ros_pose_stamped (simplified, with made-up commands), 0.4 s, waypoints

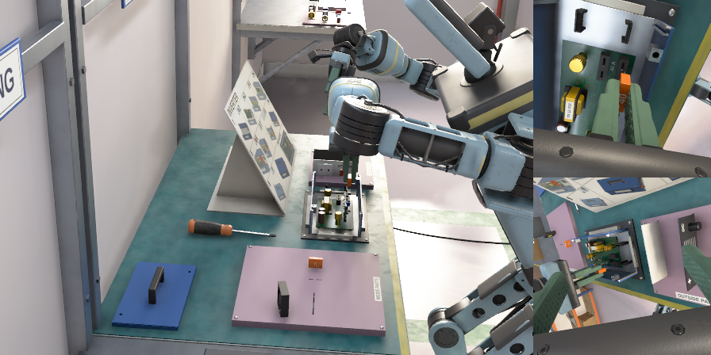R 461 -303 178, 24 72 -65, 0 -67 -74, 110. L 401 -44 72, 0 0 -100, -100 1 0, 8. Base. Camera 482 1750 877, 6 -91 -41, -100 -8 3
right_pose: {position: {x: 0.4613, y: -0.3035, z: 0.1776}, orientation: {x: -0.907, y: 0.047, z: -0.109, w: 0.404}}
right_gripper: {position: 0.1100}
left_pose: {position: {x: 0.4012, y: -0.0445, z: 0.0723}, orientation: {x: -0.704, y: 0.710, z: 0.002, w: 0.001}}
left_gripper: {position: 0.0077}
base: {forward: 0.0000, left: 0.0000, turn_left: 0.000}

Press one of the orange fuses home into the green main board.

right_pose: {position: {x: 0.4611, y: -0.3039, z: 0.1777}, orientation: {x: -0.907, y: 0.047, z: -0.109, w: 0.404}}
left_pose: {position: {x: 0.4015, y: -0.0435, z: 0.0591}, orientation: {x: -0.704, y: 0.710, z: -0.002, w: 0.001}}
left_gripper: {position: 0.0004}
base: {forward: -0.0001, left: -0.0001, turn_left: 0.000}
